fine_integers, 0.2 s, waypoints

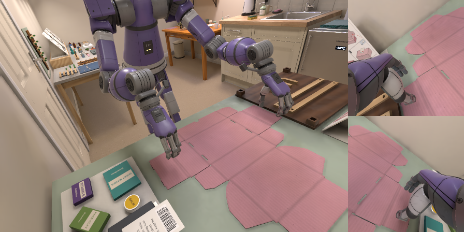R 605 -163 865, -6 0 -100, 100 7 -6, 61, tips 15 10 125, 21 85 126, 4 86 125, -12 86 122. L 630 264 847, -7 -2 -100, -99 -8 7, 61, tips 15 -10 125, 21 -85 126, 4 -86 125, -12 -86 122. Base. Camera 1016 -284 1261, -78 29 -56, 43 89 -14
60511,-16284,86517,-21093,-22672,721,6057,1499,1009,12461,2097,8528,12561,405,8605,12534,-1242,8602,12169,62975,26357,84679,22696,-20869,-604,6057,1509,-1011,12462,2096,-8533,12559,412,-8603,12531,-1243,-8627,12161,0,0,0

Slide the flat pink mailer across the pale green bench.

65002,-15755,85117,-20995,-22765,724,6283,1506,783,12453,2095,8589,12559,401,8588,12532,-1246,8585,12169,63351,26695,83678,22758,-20856,-613,6281,1517,-785,12455,2095,-8594,12557,408,-8582,12529,-1247,-8607,12161,-8,3,0
